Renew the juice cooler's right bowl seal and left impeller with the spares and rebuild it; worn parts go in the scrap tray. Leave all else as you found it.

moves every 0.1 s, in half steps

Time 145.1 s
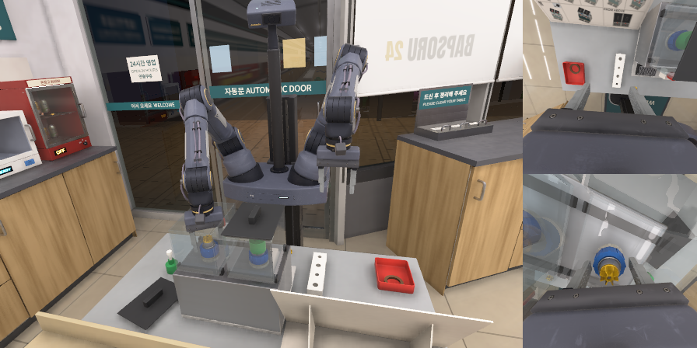C521 R449631439500600500406500466069e441525502 L548589440499600500403499526072e573502511

R500500503500390500500
R500500503500392500500
R500500503500390500500
R500500503500392500500
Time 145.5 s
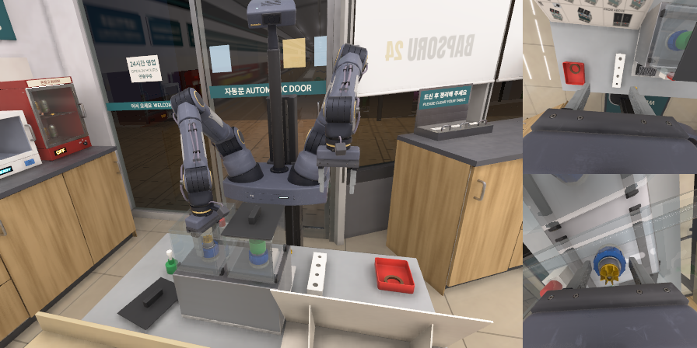C521 R449631439500600500459500409069e434527503 L548589440499600500403499526072e573502511

R500502503499392501500
R500502503500390500500
R500500503500390500500
R500500503500390500500
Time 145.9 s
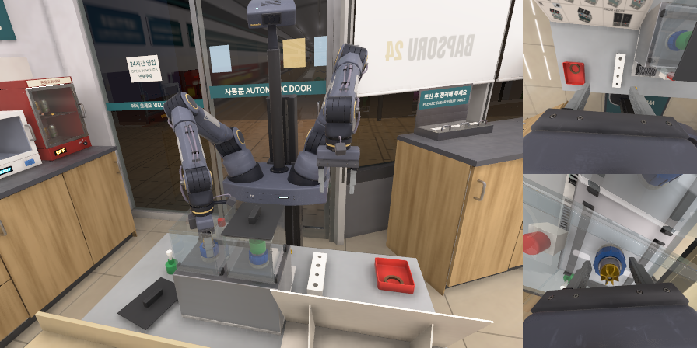C521 R449631439500600500538500408069e428530503 L548589440499600500403499526072e573502511

R500500503500390500500
R500500503500392500500
R500500503500390500500
R500500503500390500500
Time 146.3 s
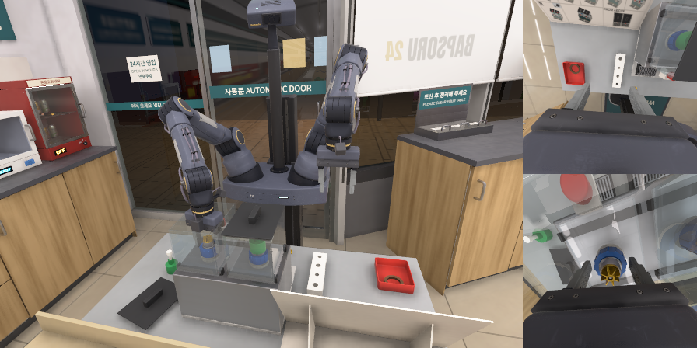C521 R449631439500600500593500463069e422534503 L548589440499600500403499526072e573502511

R500500503500392500500
R500500503499396499500
R500500503500434500500
R500500503500476500500
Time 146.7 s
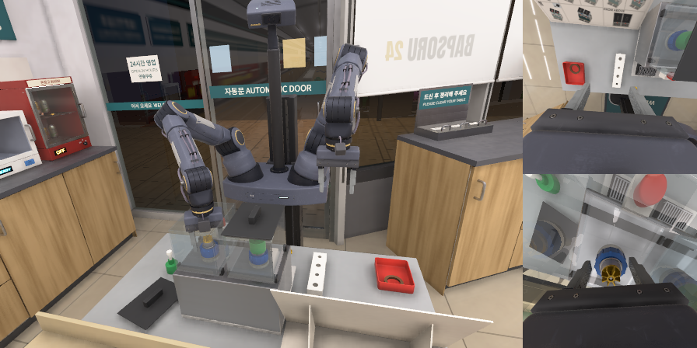C521 R449631439500600500598500521069e418537503 L548589440499600500403499526072e573502511

hold
R500500503500500500473
hold
hold
hold
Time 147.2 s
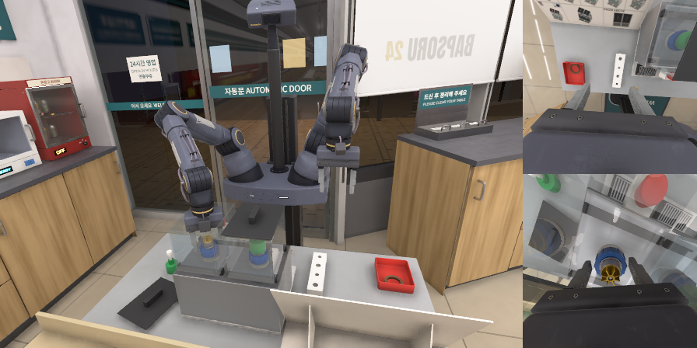C521 R449631439500600500598500522061e418537503 L548589440499600500403499526072e573502511

hold
hold
hold
hold
R497500503500544500500
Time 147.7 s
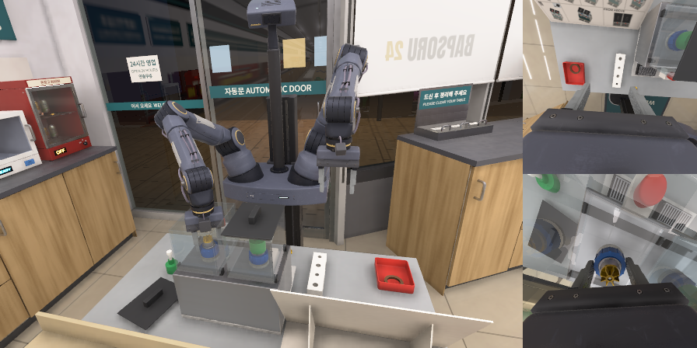C521 R450631439500600500598500519057e418537503 L548589440499600500403499526072e573502511

R497500503500586500500
R497500503500602500500
R497500503500606500500
R497500503500608500500
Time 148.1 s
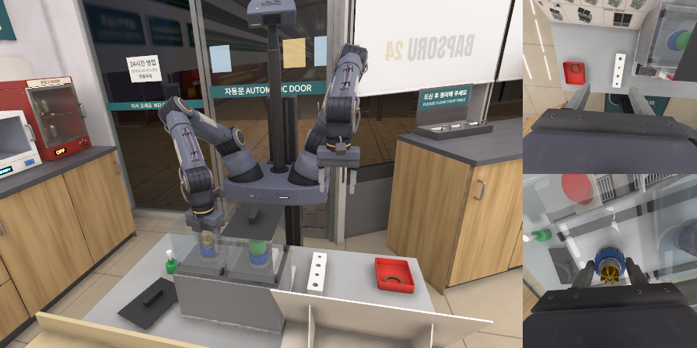C521 R450631439500600500585500448057e422534503 L548589440499600500403499526072e573502511

R497500503500608500500
R497500503499608501500
R497500503499608501500
R497500503500608500500
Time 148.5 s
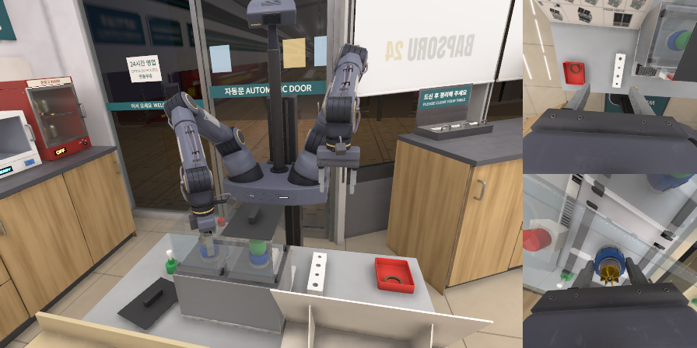C521 R450632439500600500524500403057e428530503 L548589440499600500403499526072e573502511

R497500503500608500500
R497500503500606500500
R497500503499604501500
R497500503500606500500
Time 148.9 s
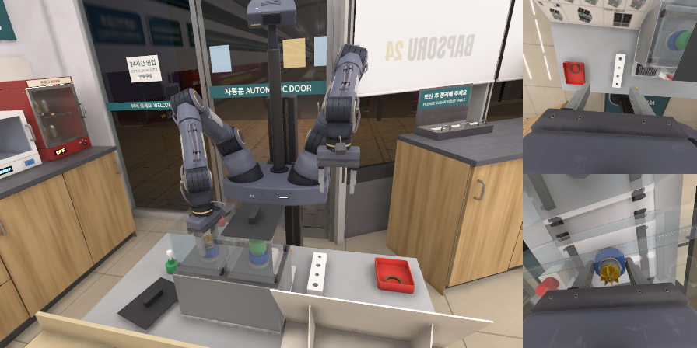C521 R450632439500600500450500413057e434528503 L548589440499600500403499526072e573502511

R497500503500608500500
R497500503500608500500
R497500503500606500500
R497500503500606500500
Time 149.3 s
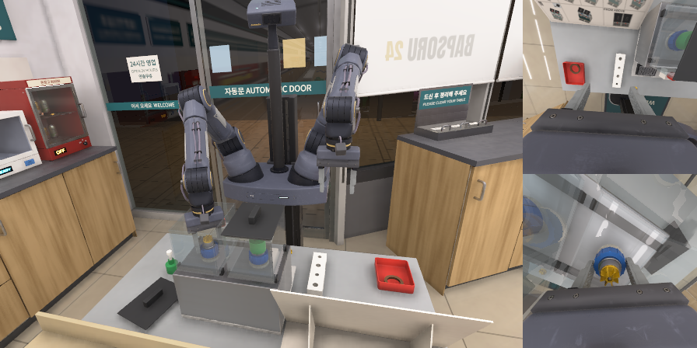C521 R450632439500600500404500473057e440525502 L548589440499600500403499526072e573502511

R497500503500606500500
R499500504500608500500
R499500504500606500500
R499500504500608500500
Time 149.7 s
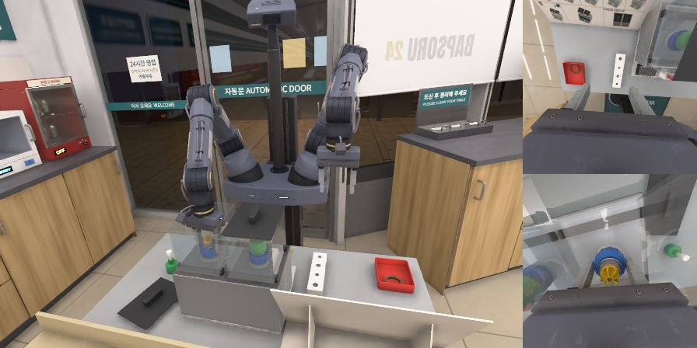C521 R449632439500600500412500548057e448524502 L548589440499600500403499526072e573502511

R499500504500608500500
R499500504500606500500
R499500504500602500500
R499500504500604500500
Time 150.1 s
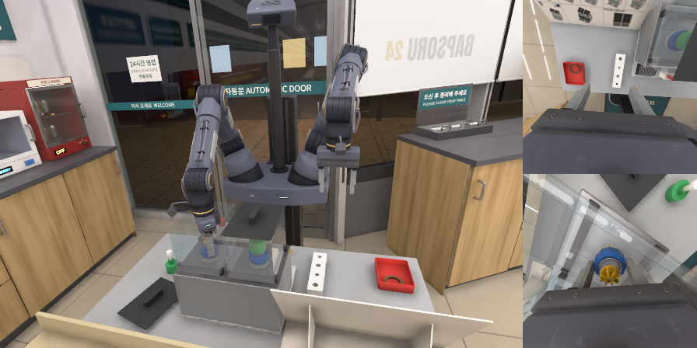C521 R449632439500600500471500596057e456524502 L548589440499600500403499526072e573502511

R499500504500604500500
R500500503500604500500
R500500503500600500500
R500500503500588500500
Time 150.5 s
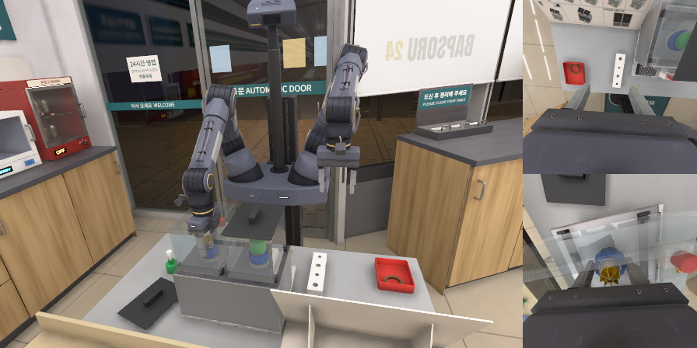C521 R449632439500600500543500590057e463525501 L548589440499600500403499526072e573502511

R499500501500580500500
R499500501500568500500
R499500501500556500500
R499500501500544500500
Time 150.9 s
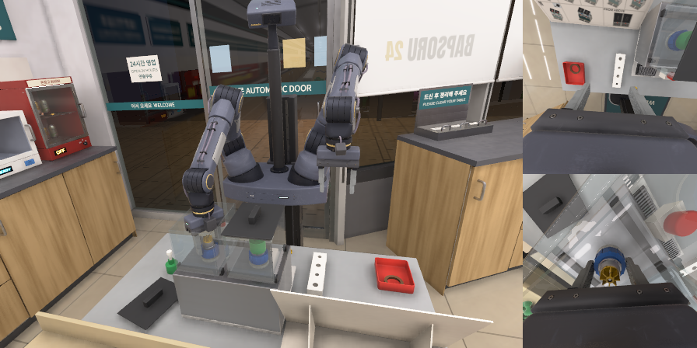C521 R449632439500600500579500561057e469526501 L548589440499600500403499526072e573502511

R499500501500536500500
R499500501500530500500
R499500501500526500500
R499500501500522500500
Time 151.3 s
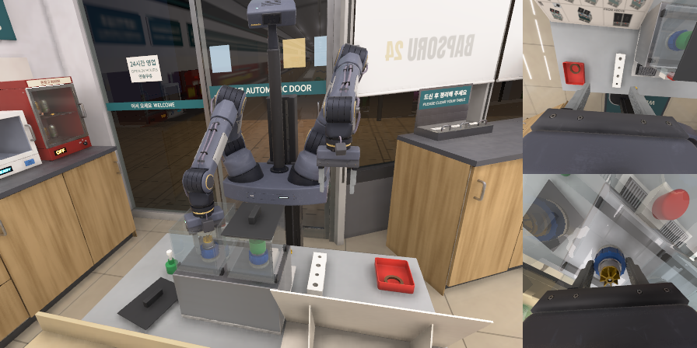C521 R449632439500600500590500543057e471527501 L548589440499600500403499526072e573502511

R499500501500524500500
R499500501500526500500
R500500503500496500500
hold
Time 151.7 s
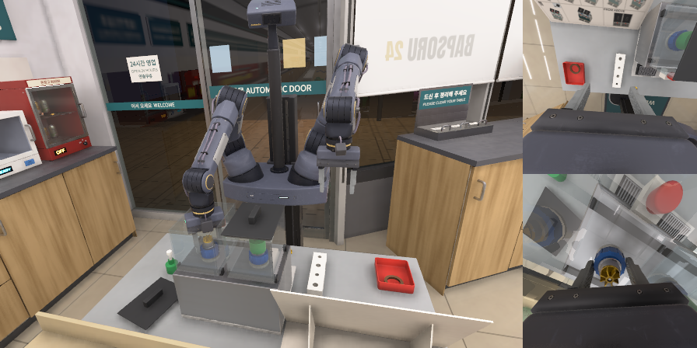C521 R450632439500600500593500538058e472528500 L548589440499600500403499526072e573502511

hold
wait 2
R499500504500506500500
R499500504500516500511
R500500503500518500500
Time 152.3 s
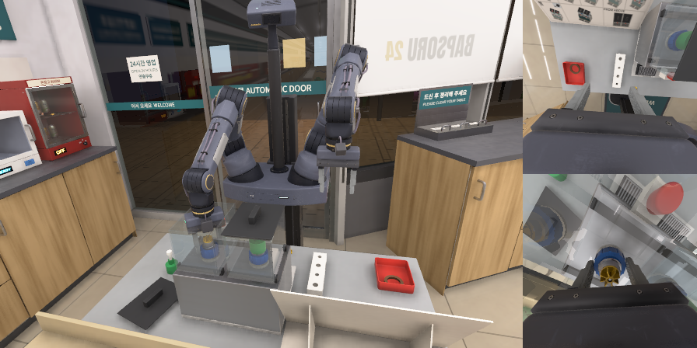C521 R449632439500600500593500536058e472527500 L548589440499600500403499526072e573502511

R500500503
hold
hold
hold
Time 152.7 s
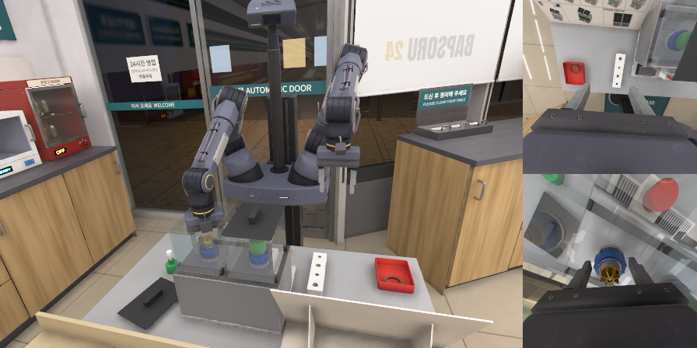C521 R449632439500600500595500531068e472528500 L548589440499600500403499526072e573502511

R500498503
R500484503500502500500
R500464503
R500432503
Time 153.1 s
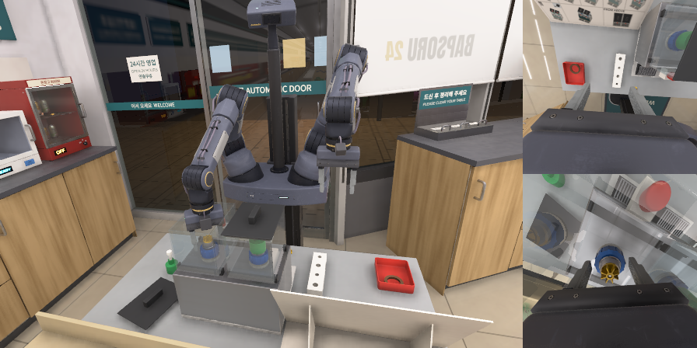C521 R449629439500600500595500530068e473526502 L548589440499600500403499526072e573502511

R500408503
R499392501
R500392503500500500496
R495400506
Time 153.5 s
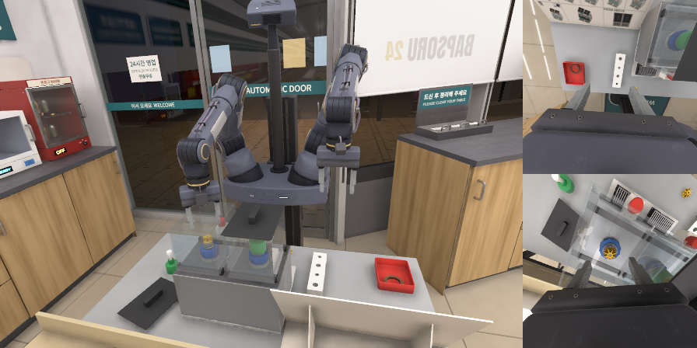C521 R449607439500600500595500530068e472518510 L548589440499600500403499526072e573502511

R491414510500496500500
R479438516500492500500
R467460527500486500500
R448482542500478500500
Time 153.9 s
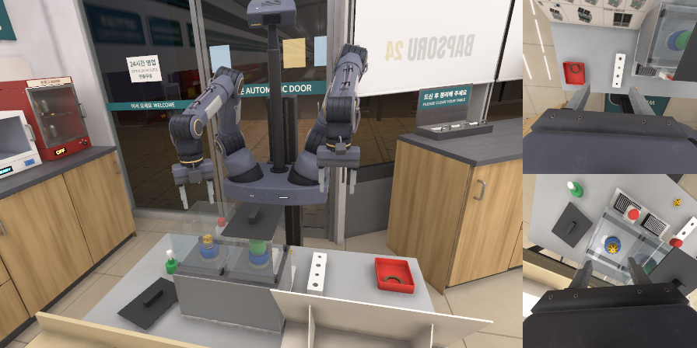C521 R445593442500600500593500535064e468512516 L548589440499600500403499526072e573502511

R430494555500472500500
R420508560500468500500
R415522563501466501500
R422544558501470501500
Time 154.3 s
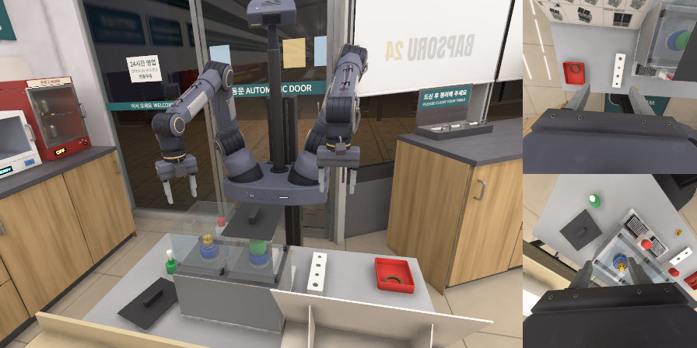C521 R429594453500600500583500556064e458507522 L548589440499600500403499526072e573502511

R435566549500474500500
R448584542500478500500
R456592536499482501500
R460598531499484501500
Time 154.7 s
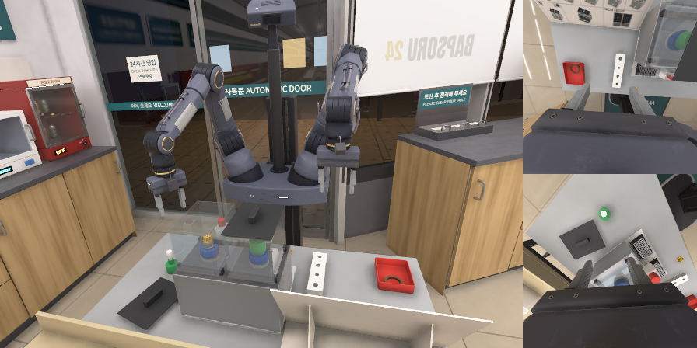C521 R417611462500600500572500569064e450508520 L548589440499600500403499526072e573502511

R462598530500484500500
R463598531500484500500
R462596530500486500500
R460598531500486500500
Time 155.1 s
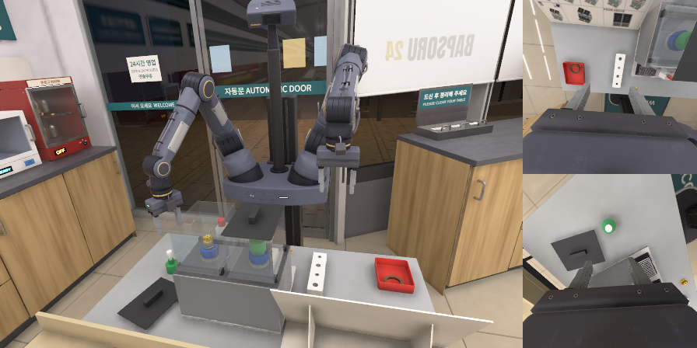C521 R409632468500600500564500577064e441516512 L548589440499600500403499526072e573502511

R463596531500484500500
R467586527499486501500
R471574522499488501500
R479552516500492500500
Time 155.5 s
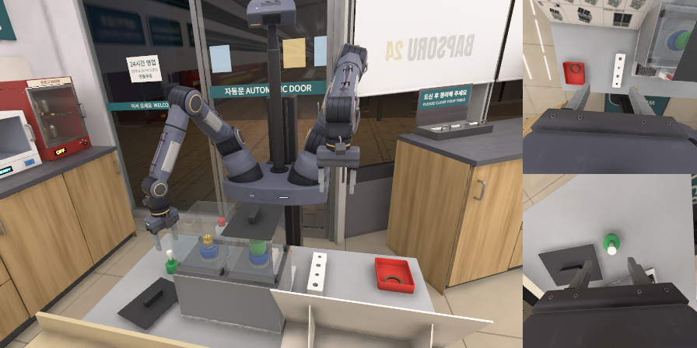C521 R401651473500600500555500583064e431526505 L548589440499600500403499526072e573502511

R491530510499496499500
R497514506
hold
hold
hold
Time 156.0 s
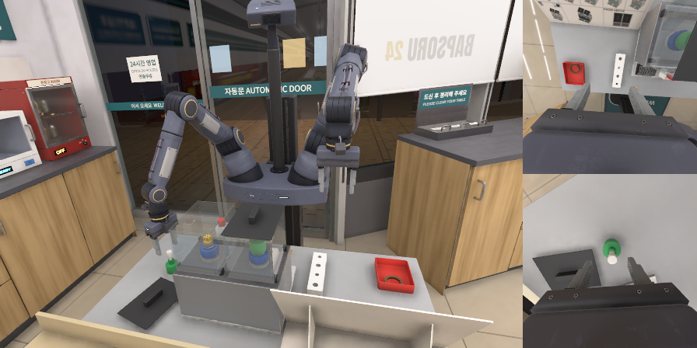C521 R400655474500600500554500584064e428529504 L548589440499600500403499526072e573502511

hold
hold
hold
R503500500
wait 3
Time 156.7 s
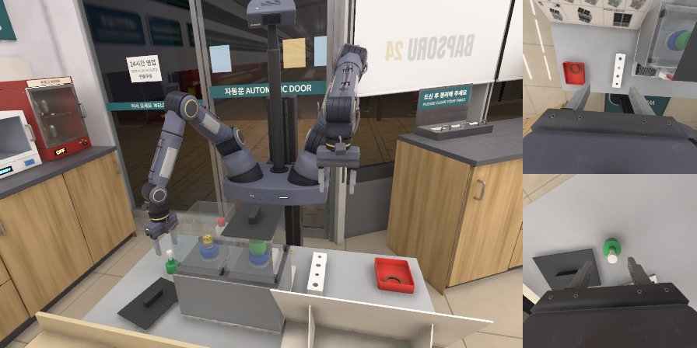C521 R400655474500600500554500584064e428529504 L548589440499600500403499526072e573502511

R502514504
R503534508
R503558508
R502576507
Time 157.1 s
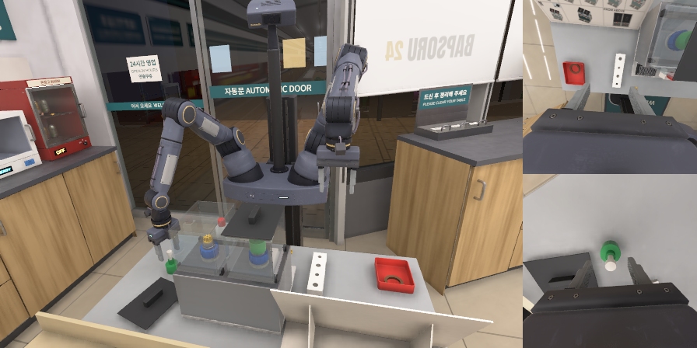C521 R401664475500600500554500584064e426533501 L548589440499600500403499526072e573502511

R502574504
R500564503
R501542501
R501528501
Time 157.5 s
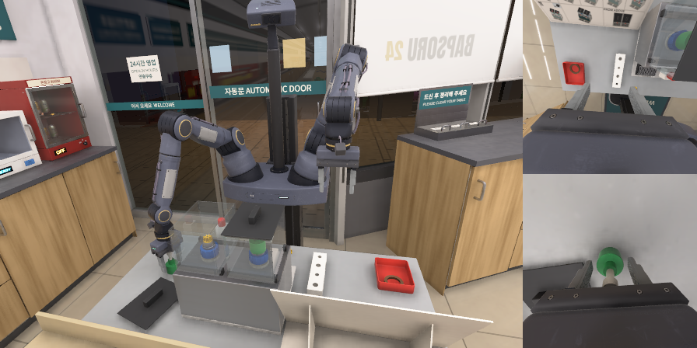C521 R401676475500600500554500584064e422544497 L547589440499600500403499526072e573502511

R501514501
hold
hold
R500498503500500500468
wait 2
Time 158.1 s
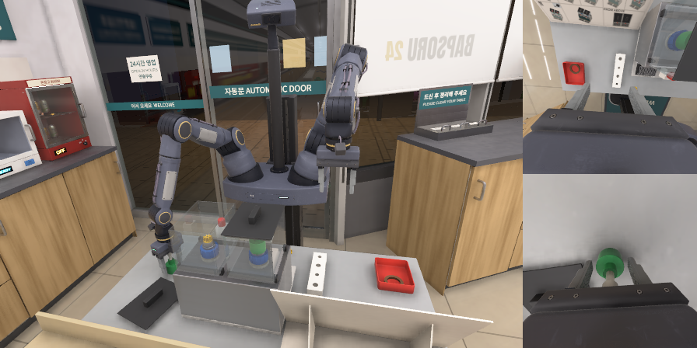C521 R401677475500600500554500584064e422545496 L548589440499600500403499526072e573502511

hold
hold
hold
hold
